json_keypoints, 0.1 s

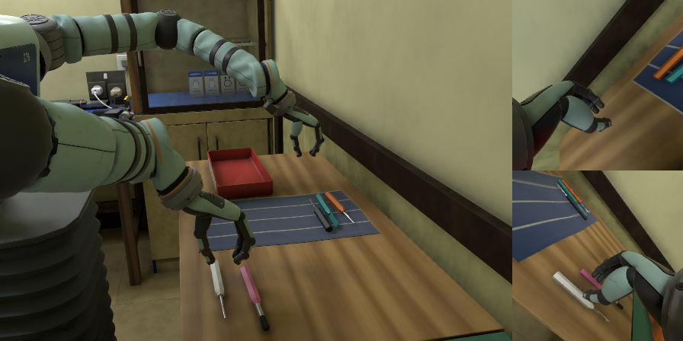R 422 -215 849, 0 0 -100, 100 3 0, 26, tips 13 20 105, 18 58 106, 4 59 106. L 655 194 874, 0 0 -100, -100 0 0, 20, tips 13 -23 105, 18 -56 105, 3 -55 105. Base. Camera 389 -828 1191, 13 94 -32, 99 -15 -3
{"right": {"points": [421.7, -214.8, 968.7, 398.9, -215.7, 848.7, 444.5, -214.1, 848.7], "thumb": [12.7, 20.3, 104.7], "index": [17.5, 58.4, 105.6], "middle": [3.7, 58.7, 105.6]}, "left": {"points": [655.1, 194.3, 993.8, 634.9, 194.4, 873.8, 675.2, 194.4, 873.8], "thumb": [12.6, -22.5, 105.0], "index": [18.0, -55.6, 105.4], "middle": [3.0, -55.2, 105.1]}, "base": [0.0, 0.0, 0.000]}

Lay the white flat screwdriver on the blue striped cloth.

{"right": {"points": [408.7, -214.9, 947.2, 384.4, -215.6, 827.3, 432.8, -214.1, 827.2], "thumb": [12.7, 18.6, 104.7], "index": [17.5, 59.7, 105.6], "middle": [3.7, 59.9, 105.6]}, "left": {"points": [655.1, 194.3, 994.0, 634.8, 194.3, 874.0, 675.3, 194.3, 874.0], "thumb": [12.8, -22.6, 105.0], "index": [17.9, -55.6, 105.4], "middle": [3.1, -55.3, 105.1]}, "base": [-0.1, 0.0, 0.000]}
